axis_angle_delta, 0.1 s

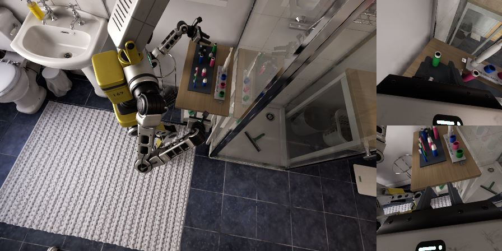R 288 -247 136, 44 69 -58, 84 -54 0, 39. L 569 263 117, 84 -21 -50, -25 -97 0, 43. Base. Camera 42 -573 973, 18 32 -93, 93 -37 5

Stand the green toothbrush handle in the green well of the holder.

right position: 0.0 0.0 0.0
left position: 1.4 -0.1 -0.8; rotation: -0.08 -0.28 0.96 2.0
base: 0.0 0.0 0.0
